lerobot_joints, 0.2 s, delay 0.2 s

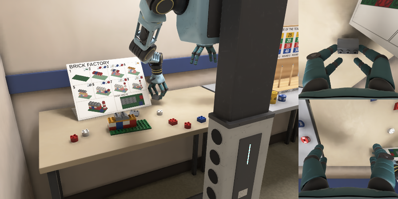R joints 42 54 -56 127 -115 100 153, 367 -187 256, 0 0 -100, 0 100 0, 112, tips 19 -66 131, 19 66 131, -19 66 131, -19 -66 131. L joints 43 1 -61 48 40 -71 -112, 506 22 50, 4 -8 -100, 89 45 0, 43, tips 18 29 131, 19 -31 131, -19 -22 130, -19 22 130. Torso joints 812. Base. Camera -667 616 510, 85 -39 -35, -42 -91 -2
{"right_j1.pos": 42.0, "right_j2.pos": 53.7, "right_j3.pos": -55.6, "right_j4.pos": 127.2, "right_j5.pos": -115.3, "right_j6.pos": 99.8, "right_j7.pos": 152.8, "right_grip.pos": 100, "right_thumb_x.pos": 18.6, "right_thumb_y.pos": -65.8, "right_thumb_z.pos": 131.2, "right_index_x.pos": 18.6, "right_index_y.pos": 65.7, "right_index_z.pos": 131.2, "right_middle_x.pos": -18.6, "right_middle_y.pos": 65.7, "right_middle_z.pos": 131.2, "right_ring_x.pos": -18.6, "right_ring_y.pos": -65.7, "right_ring_z.pos": 131.2, "left_j1.pos": 42.7, "left_j2.pos": 1.2, "left_j3.pos": -60.8, "left_j4.pos": 48.3, "left_j5.pos": 40.2, "left_j6.pos": -70.6, "left_j7.pos": -112.4, "left_grip.pos": 39, "left_thumb_x.pos": 18.4, "left_thumb_y.pos": 29.1, "left_thumb_z.pos": 130.8, "left_index_x.pos": 18.6, "left_index_y.pos": -30.5, "left_index_z.pos": 131.2, "left_middle_x.pos": -18.6, "left_middle_y.pos": -22.2, "left_middle_z.pos": 129.6, "left_ring_x.pos": -18.6, "left_ring_y.pos": 22.3, "left_ring_z.pos": 129.8, "t1.pos": 812.4, "forward.pos": 0.0, "left.pos": 0.0, "turn_left.pos": 0.0}

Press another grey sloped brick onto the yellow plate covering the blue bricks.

{"right_j1.pos": 42.0, "right_j2.pos": 53.7, "right_j3.pos": -55.6, "right_j4.pos": 127.2, "right_j5.pos": -115.3, "right_j6.pos": 99.8, "right_j7.pos": 152.9, "right_grip.pos": 100, "right_thumb_x.pos": 18.6, "right_thumb_y.pos": -65.8, "right_thumb_z.pos": 131.2, "right_index_x.pos": 18.6, "right_index_y.pos": 65.7, "right_index_z.pos": 131.2, "right_middle_x.pos": -18.6, "right_middle_y.pos": 65.7, "right_middle_z.pos": 131.2, "right_ring_x.pos": -18.6, "right_ring_y.pos": -65.7, "right_ring_z.pos": 131.2, "left_j1.pos": 41.2, "left_j2.pos": 5.1, "left_j3.pos": -60.3, "left_j4.pos": 59.5, "left_j5.pos": 39.5, "left_j6.pos": -76.2, "left_j7.pos": -106.0, "left_grip.pos": 25, "left_thumb_x.pos": 18.4, "left_thumb_y.pos": 23.8, "left_thumb_z.pos": 130.0, "left_index_x.pos": 18.6, "left_index_y.pos": -22.4, "left_index_z.pos": 130.0, "left_middle_x.pos": -18.6, "left_middle_y.pos": -22.7, "left_middle_z.pos": 129.9, "left_ring_x.pos": -18.6, "left_ring_y.pos": 22.8, "left_ring_z.pos": 130.1, "t1.pos": 812.4, "forward.pos": 0.0, "left.pos": 0.2, "turn_left.pos": 0.0}
